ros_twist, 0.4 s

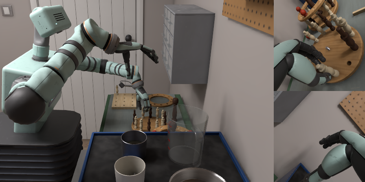R 496 -235 444, 42 8 -90, 88 17 43, 81, tips 13 -10 103, 18 89 104, 3 90 105. L 509 158 85, 0 0 -100, -67 75 0, 24, tips 13 -21 104, 20 -58 105, 6 -58 105. Base. Camera 484 -1071 710, -1 92 -39, 100 1 0

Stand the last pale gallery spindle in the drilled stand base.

right_twist: {linear: {x: 0.001, y: -0.001, z: -0.001}, angular: {x: 0.00, y: 0.00, z: 0.00}}
right_gripper: {position: 0.081}
right_thumb: {thumb_x: 0.000, thumb_y: 0.000, thumb_z: 0.000}
right_index: {index_x: 0.000, index_y: 0.000, index_z: 0.000}
right_middle: {middle_x: 0.000, middle_y: 0.000, middle_z: 0.000}
left_twist: {linear: {x: -0.047, y: 0.087, z: 0.092}, angular: {x: 0.01, y: 0.01, z: 0.24}}
left_gripper: {position: 0.024}
left_thumb: {thumb_x: 0.000, thumb_y: 0.000, thumb_z: 0.000}
left_index: {index_x: 0.000, index_y: 0.000, index_z: 0.000}
left_middle: {middle_x: 0.000, middle_y: 0.000, middle_z: 0.000}
cmd_vel: {linear: {x: 0.000, y: 0.000}, angular: {z: 0.000}}
